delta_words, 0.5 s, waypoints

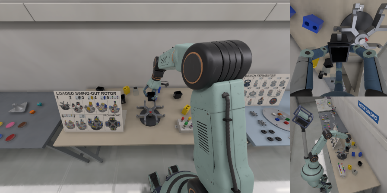R 40 517 508, -19 98 -1, -49 -10 -87, 46, tips 0 -31 146, 28 17 146, -26 16 146. Base. Camera 683, 0 73 69, 100 0 0

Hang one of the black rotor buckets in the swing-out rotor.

R left 9 down 10 near 2 tipaway 0 close 15t500504498i494496498m505497498
